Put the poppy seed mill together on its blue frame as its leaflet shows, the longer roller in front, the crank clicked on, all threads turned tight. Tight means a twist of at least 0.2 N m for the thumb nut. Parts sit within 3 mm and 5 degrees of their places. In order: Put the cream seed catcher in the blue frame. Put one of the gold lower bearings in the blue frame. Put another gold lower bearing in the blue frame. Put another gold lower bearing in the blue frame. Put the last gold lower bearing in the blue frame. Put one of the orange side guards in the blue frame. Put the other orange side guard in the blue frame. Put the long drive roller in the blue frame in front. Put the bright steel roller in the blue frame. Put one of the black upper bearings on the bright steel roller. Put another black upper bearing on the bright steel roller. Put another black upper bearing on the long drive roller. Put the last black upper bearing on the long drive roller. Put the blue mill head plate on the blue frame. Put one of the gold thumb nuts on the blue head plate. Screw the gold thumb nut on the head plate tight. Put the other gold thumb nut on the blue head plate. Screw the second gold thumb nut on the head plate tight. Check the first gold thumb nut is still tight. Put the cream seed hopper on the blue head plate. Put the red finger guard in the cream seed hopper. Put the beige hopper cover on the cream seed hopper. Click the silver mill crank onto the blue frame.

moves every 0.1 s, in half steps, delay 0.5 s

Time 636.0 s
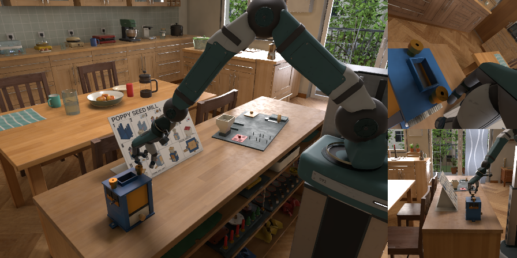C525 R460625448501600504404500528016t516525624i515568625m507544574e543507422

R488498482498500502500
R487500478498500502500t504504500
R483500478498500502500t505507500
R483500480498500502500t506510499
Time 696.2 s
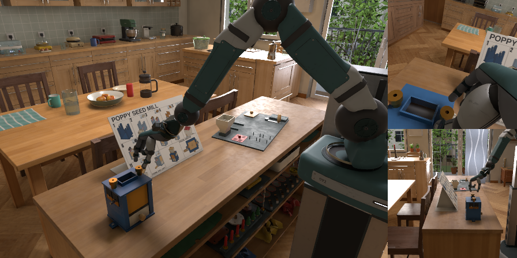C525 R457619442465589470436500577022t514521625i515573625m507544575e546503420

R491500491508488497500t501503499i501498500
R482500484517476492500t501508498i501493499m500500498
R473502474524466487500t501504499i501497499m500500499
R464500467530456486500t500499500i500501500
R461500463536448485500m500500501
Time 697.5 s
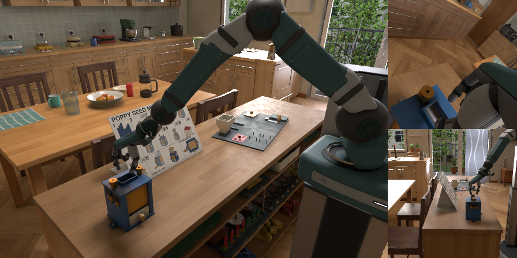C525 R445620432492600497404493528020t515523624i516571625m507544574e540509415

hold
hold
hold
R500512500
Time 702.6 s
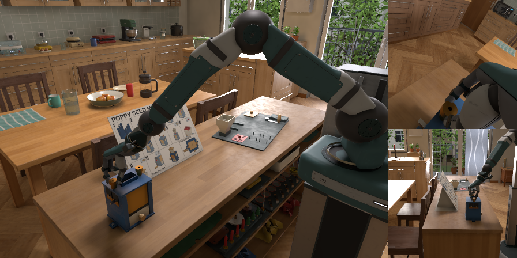C525 R438626424486596476414500551006t505533622i518562625m507545563e534515414

Rt500498500i500502500
Rt500496500i499504500
Rt504489500i499509499m500499503
Rt508488501i498510499m500499507
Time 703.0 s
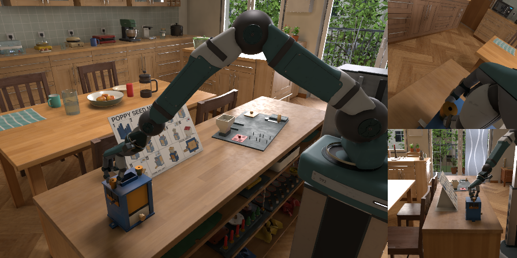C525 R438626424486596476414500551006t506533622i517563625m507545563e534515414

R500500500t508492501i498505500m500498507
Rt505498501i498500500m499500506
R500488500t503501501m499500505
R500468500
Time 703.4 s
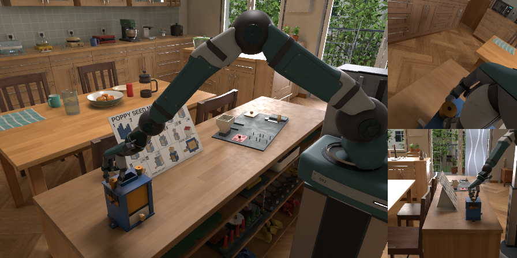C525 R438626425486596476414500551010t505530623i518566626m507545563e534515414

R500456500
R502456500
R500468500
R500486500
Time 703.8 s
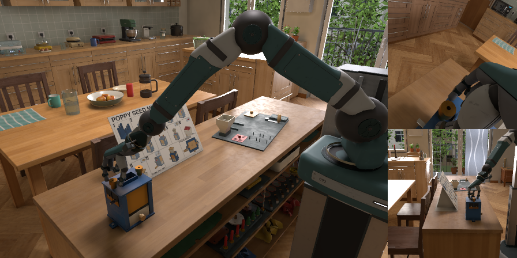C525 R438626425486596476414501551024t513520624i516574625m507543570e534515414

hold
hold
R515500522504500501500
R530500548508500499500
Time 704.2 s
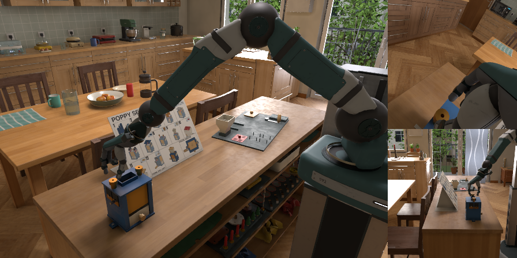C525 R438618425486596476414500551022t515521624i515573625m506543574e538511413

R547498575510502497500
R558498594513502496500
R565500605515502494500
R566500610515502494500
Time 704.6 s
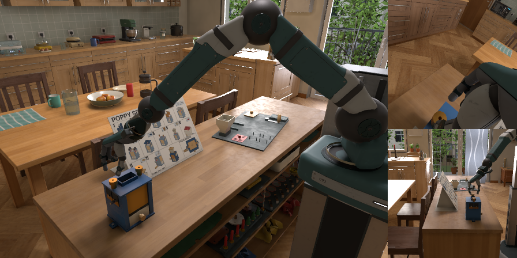C525 R438616425486596476414500551022t515521624i515573625m506543574e538510413

R568500612515504494500
R570500614515504494500
R570500616515502492500
R570500616515504490500
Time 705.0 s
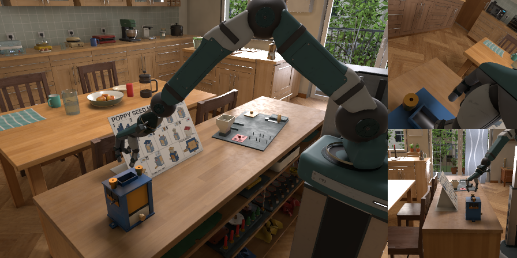C525 R448616440487598484415498552022t515521624i515573625m506543574e543506419

R570500616513504490500
R572500614513504490500
R572500614513504490500
R570500616513502490500
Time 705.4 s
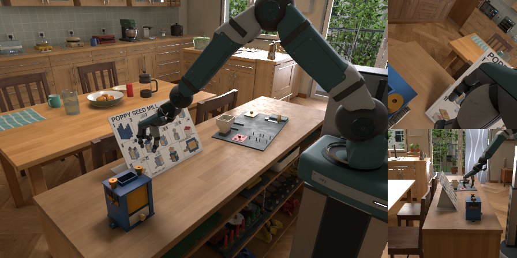C525 R462616464491600495416495554022t515521624i515573625m506543574e549503427

R570500616513502490500
R570500614512502487500
R567498608509502489500
R562500597509502489500
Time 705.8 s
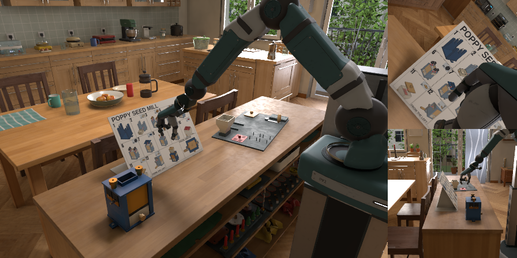C525 R478616489499600505417496555022t515521624i515573625m506543574e555503436

R549500575507500491500
R533500553507500495500
R518500529
hold
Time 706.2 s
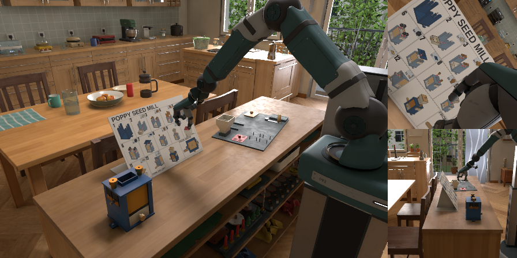C525 R493616514507599514418498557022t515521624i515573625m506543574e560506446

hold
R502500500
hold
hold
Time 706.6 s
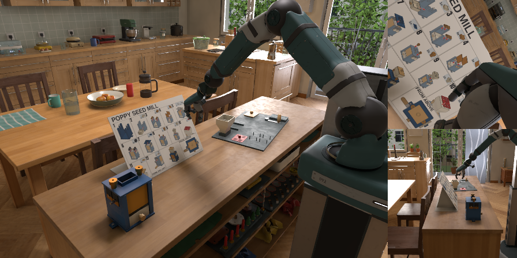C525 R503616531514597520418500557022t515521624i515573625m506543574e563509453

hold
R502500500
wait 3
Rt500499500i500501501m500500501
Rt500492501i501509502m500501510
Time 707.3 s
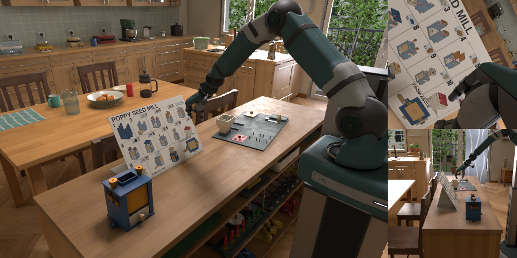C525 R504616532514597520418500557022t515521624i515573625m506543574e564509453

Rt500481501i502517501m499515535
Rt500473499i505526499m498537547
Rt501475498i507523498m499557537
Ri506514497m501543515
Rm502526502
Rm502512499
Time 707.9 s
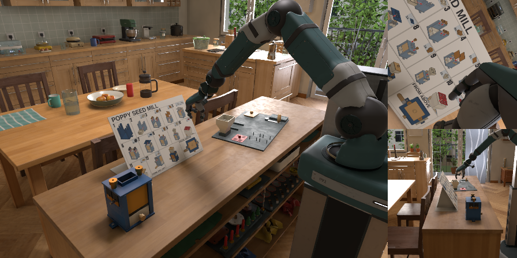C525 R504616532514597520418500557030t515516625i516579627m506543581e564509453

hold
hold
hold
hold
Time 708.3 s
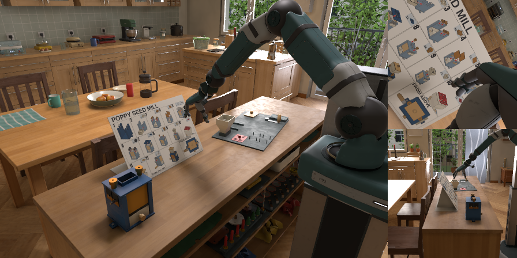C525 R504616532514597520418500557096t515489623i523603625m505597626e564509453

B497500500
B489500501
B477500501
B466500502
B456500503
